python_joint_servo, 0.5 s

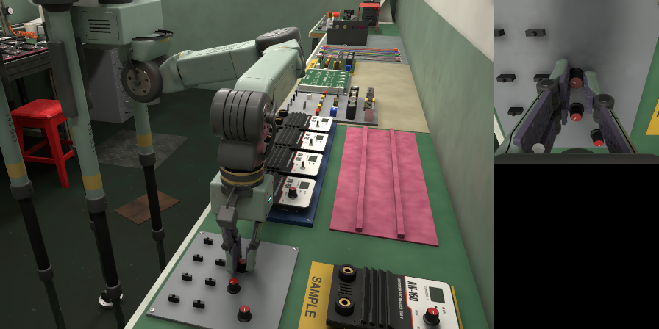R joints 4 104 93 89 75 87 -2, 588 -422 829, 0 0 -100, 100 -1 0, 14. Torso joints 579. Base. Camera 735 -927 1264, -24 86 -45, 96 26 0
arm.servo_j([0.072, 1.823, 1.628, 1.560, 1.316, 1.516, -0.036])
arm.gripper.move(0.014)
torso.move(0.579)
base.move(0.000, 0.000, 0.000)

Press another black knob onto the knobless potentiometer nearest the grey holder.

arm.servo_j([0.063, 1.862, 1.592, 1.549, 1.277, 1.554, -0.042])
arm.gripper.move(0.008)
